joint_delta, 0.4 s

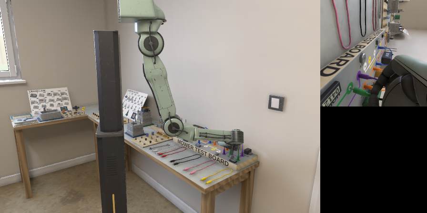R joints 7 10 74 63 -80 -158, 599 147 86, 68 43 -59, -53 85 0, 0, tips 23 46 129, 25 62 132, 9 54 75, -14 52 67. Torso joints 799. Base. Camera -58 -1091 671, 16 96 -23, 99 -16 0

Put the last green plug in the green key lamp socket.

R499492506500501500500t501512493i503487491m500500500r500500500 B500500500
